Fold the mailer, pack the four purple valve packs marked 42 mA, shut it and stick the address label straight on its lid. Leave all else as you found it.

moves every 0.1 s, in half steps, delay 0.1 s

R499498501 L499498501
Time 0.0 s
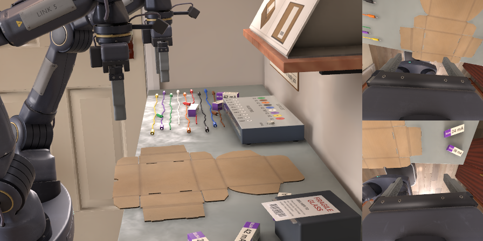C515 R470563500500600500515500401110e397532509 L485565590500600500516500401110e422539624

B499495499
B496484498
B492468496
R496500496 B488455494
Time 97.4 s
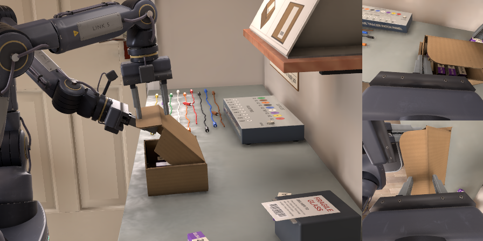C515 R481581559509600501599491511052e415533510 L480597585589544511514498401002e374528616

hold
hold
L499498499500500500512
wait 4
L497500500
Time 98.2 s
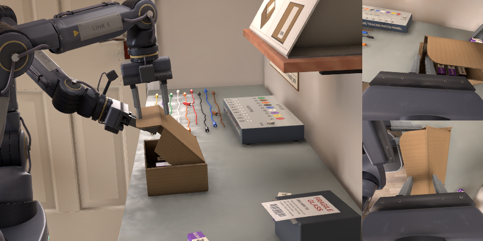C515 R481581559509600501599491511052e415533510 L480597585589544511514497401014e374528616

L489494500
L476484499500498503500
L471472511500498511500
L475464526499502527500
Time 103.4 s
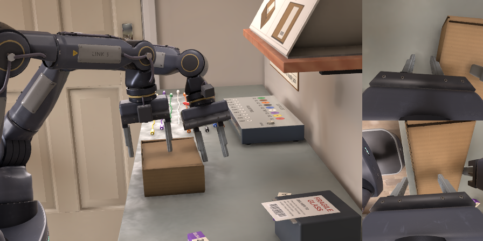C515 R478600557507600502599492510080e413532506 L516610562520593469403515483040e428546596

R515454412508520500500 L503484500
R521470391510524498500 L504484498
R521478382510528498500 L504478501
R516482393510530498480 L504474504
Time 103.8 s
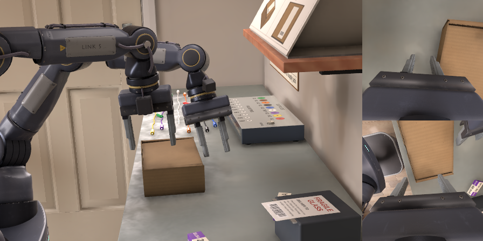C515 R482593535509599507599492493080e408530494 L517606562520593469403515483040e429547596

R502486419508540500500 L500474508
R485492452507552501500 L497476509500500503507
R470494477506562500500 L493476513
R464498488504564498500 L489480517500502503500
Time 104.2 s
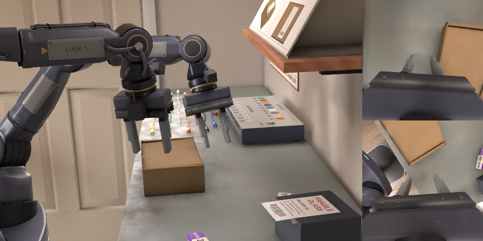C515 R480591523512599510590493458060e401530486 L517601563518593469402514483040e429547596

R462498491504568501500 L484480520503502503500
R462498491504568501500 L481484520503502503500
R460498490506568500500 L477486522502502504500
R460498493506566500500 L472486526502500504500e486488506
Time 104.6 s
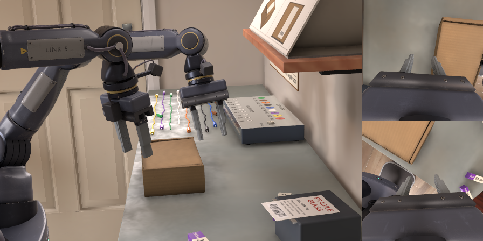C515 R472591520516599506559496419060e394530480 L513598568516594470402511485047e427545599

R462498491506568500500 L472488526503500506500
R467498488507568501474 L474488525502502504500
R491500475513566498500 L477490525502502504500
R527500457522562494500 L477490525502502504500
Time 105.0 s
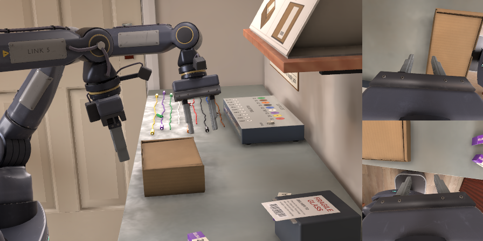C515 R467591517519598504513502401054e389531475 L508595573512595471401508486047e423542600

R558498439531558488500 L475488523503502506500
R576498432535554484500 L474488525503500506500
R586498427536554482500 L472486526502500504500
R587496426536556482500 L474488525502502504500
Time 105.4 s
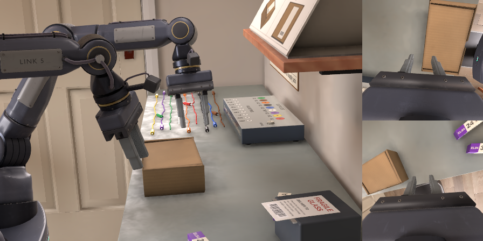C515 R483591503533593518474527407034e388532473 L503593578509596472401505486047e420540603

R587494426535554481500 L475488526502502504500
R588496421536554479500 L475488526503502506500
R588496421535554481500e539494526 L478490523
R591494418538556481500e550496531 L481492517502500504500
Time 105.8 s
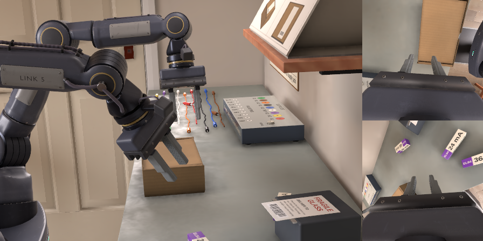C515 R502590486553582524446554435034e393531477 L498591583505596474401502488047e417538606

R588492421536554479500 L483492515
R587494417535556481500 L486492512501502501500
R573496432529546484500 L489494509501502501500
R555496450522534488500 L493498507
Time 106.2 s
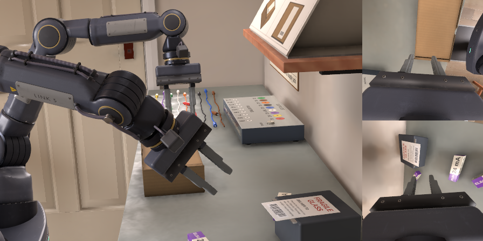C515 R520589470570568519436573474034e405532481 L496590586504597474401501488047e415537607

R532496472514520491500 L496498504
R512496490
hold
hold
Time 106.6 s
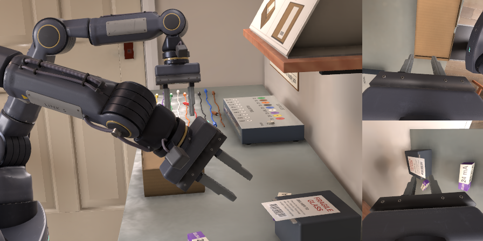C515 R524589466574565517437576485034e408533482 L495590586503597474401500488047e415537607

hold
hold
R499496504 L497500503
R497496506
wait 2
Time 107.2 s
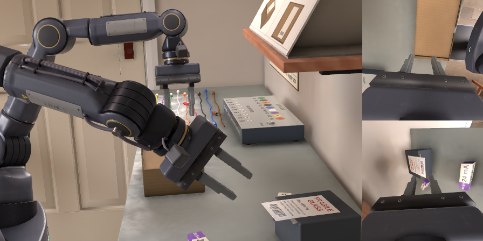C515 R524589467574565517437576485034e408532482 L495590586503597474401500488047e415537607

R499498501 L499498501
hold
R500498500500502500500
R501498499
R501498499501502499500
hold
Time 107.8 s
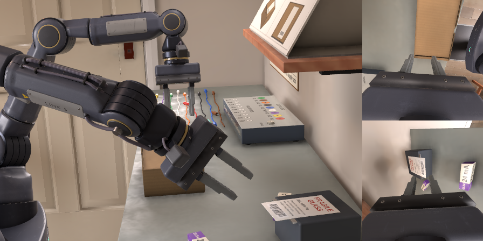C515 R524589467575564517437576486034e409533482 L495590586503597474401500488047e415537607

hold
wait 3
R499498499
hold
hold
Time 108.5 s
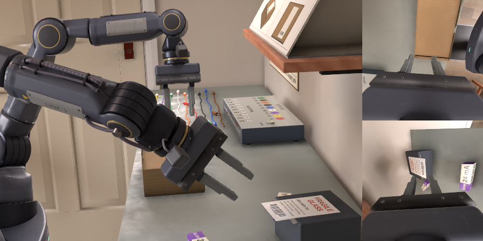C515 R525589466575564517437577486034e409533482 L495590586503597474401500488047e415537607

hold
R510524501
R524550504
R540558507
R551548510
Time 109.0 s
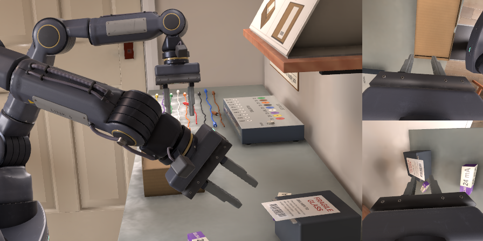C515 R528596467575564517437577486034e416535483 L495590586503597474401500488047e415537607

R548528510
R536510509500500500466
R517500505
hold
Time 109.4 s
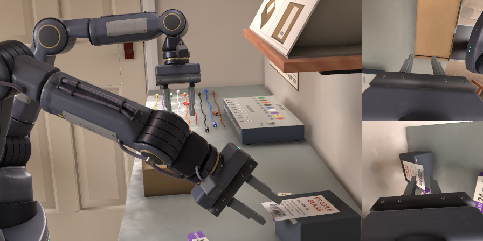C515 R538602469575564517437576486034e424539484 L495590586503597474401500488047e415537607

hold
hold
hold
R499506501
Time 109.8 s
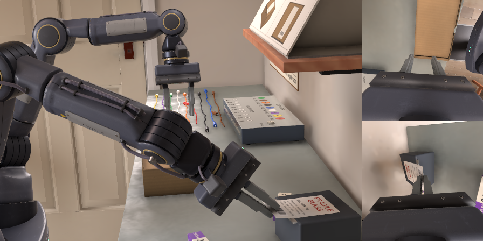C515 R538600468576563517438578486003e423538484 L495589586503597474401500488047e415537607

R496502502
R494488500
R487466499499500504500 L497498500
R476444496 L494498500500502500500
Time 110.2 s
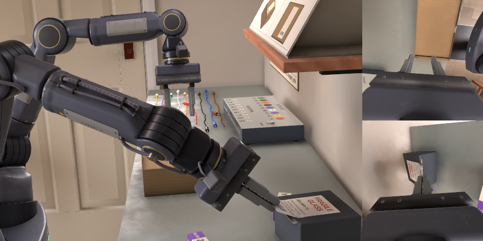C515 R538598469576563517439578487000e422538484 L496590586503597474401500488047e415537607

R464418494
R460412498 L494498500
R450422518
R440442545500502500500
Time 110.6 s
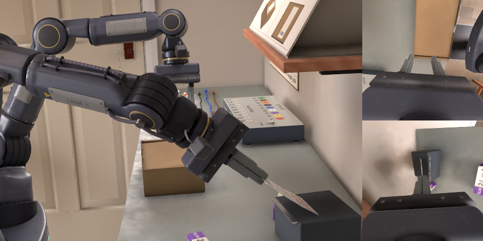C515 R531582468575564516437577486000e412533485 L495590586503597474401500489047e415537607

R437470581501504499500 L497498500
R441494606500506497500 L497498500500502500500
R445504616500506497500 L497500500
R445504616500504497500 L497500500
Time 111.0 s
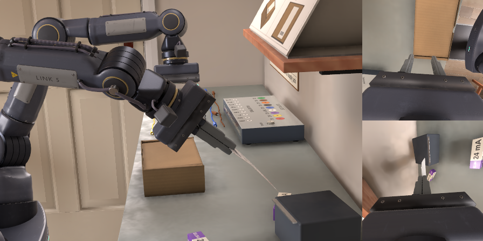C515 R518577485576563514438578488000e394530481 L494589586502597474400500490047e415537607

R444504617500504497500 L496500499
R442504619500504497500 L496498499
R441506620500506497500e484500493 L497498500500502500500
R440506622500506497500 L497498500
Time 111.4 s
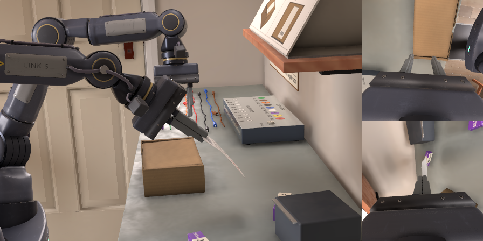C515 R505579513578561511439579491000e387530476 L494590586502597474400500491047e415537607

R440502622500506497500
R439504619501506499500
R438504623501504499500 L496498499
R442506619500504497500 L496498499500502500500
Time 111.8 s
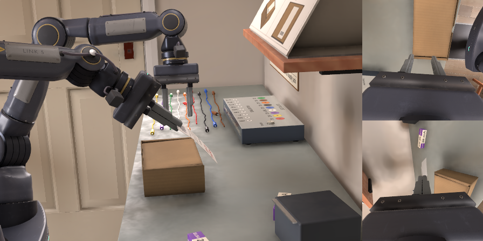C515 R492580539580560508440580493000e385528487 L494590586502597474400500491047e415537607

R448506605500504497500
R460504580501504499500 L497500500
R477502544
R488500522
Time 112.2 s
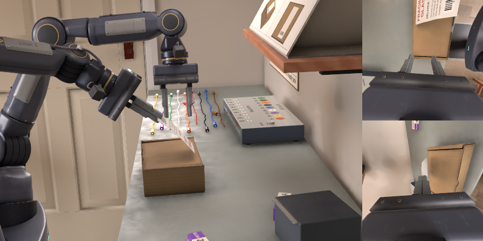C515 R484581555581559506441581495000e381526501 L493590586502597474400500492047e415537607

hold
hold
hold
hold
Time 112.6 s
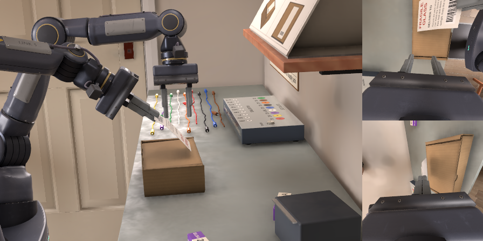C515 R483581557580559506441581495000e381526501 L494590586502597474400500492047e415537607

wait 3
R503510500500498497500
R506522500501496496500
R500532500501496496500e489502523
R493536499e480504533
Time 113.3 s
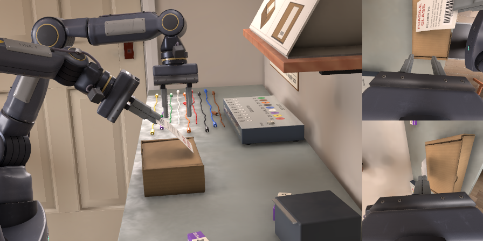C515 R484586557582557508443582495000e380527504 L494590585502597474400500492047e414537607

R483542500500498497500e466506545
R476544499500498494500e456508555 L498498496
R474544498500500494500e451514566 L499504480
R480542498501500496500e452520573 L500512456
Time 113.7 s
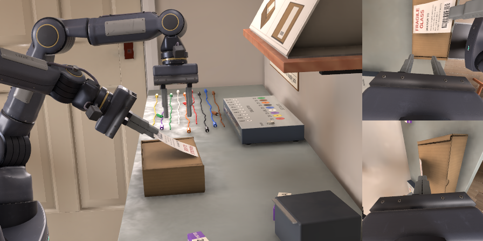C515 R480594557583555509445583494000e371528515 L494590585502597474400500492047e415537606

R487534496501500496500 L501520426500498500500
R490524496 L502526402
R494512497 L501532391501496499500
L502534400e511510447
